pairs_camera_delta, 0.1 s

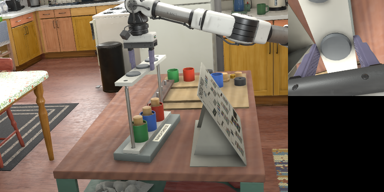R -4 -104 1457, 10 94 31, -93 -2 36, 60. Base. Camera 1501, -10 -94 -31

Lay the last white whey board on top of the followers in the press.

position x=+1 y=+5 z=+2 grip=-5
